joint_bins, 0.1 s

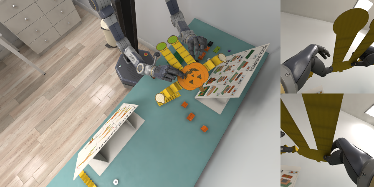R joints -14 35 13 68 128 -29 -107, 705 -47 322, 80 60 -6, 22 -19 96, 0, tips 15 40 124, 24 49 125, 9 51 124, -9 40 60, -20 38 54. L joints 30 34 -51 87 26 13 8, 649 68 343, 87 -49 -9, -13 -4 -99, 37, tips 15 -21 124, 26 -73 125, 5 -73 125, -9 -40 61, -21 -38 57. Torso joints 555. Base. Camera 910 -362 920, -35 14 -93, 47 88 -4

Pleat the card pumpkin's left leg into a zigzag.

131 130 126 125 126 124 130 0 128 128 128 128 128 128 128 128 128 128 128 128 128 128 128 142 133 112 130 127 134 141 118 128 128 128 128 128 128 128 128 128 128 128 129 128 128 129 128 128 128 128
